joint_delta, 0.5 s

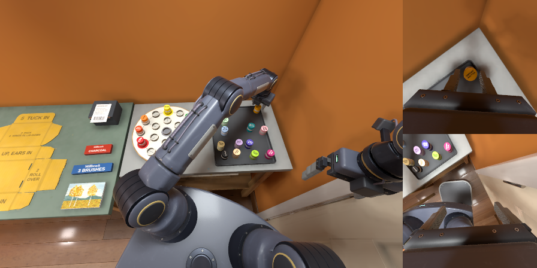R joints -20 -16 -2 120 -20 83 22, 261 -229 313, 0 0 -100, 0 -100 0, 110. L joints -24 79 -16 40 -6 51 7, 701 -29 59, 30 -8 -95, -27 -96 0, 44. Torso joints 530. Base. Head 22 58. Camera 36 25 729, 49 20 -85, 38 -93 0

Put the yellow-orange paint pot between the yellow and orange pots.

L507524500493499483501477 B500500500 E500500
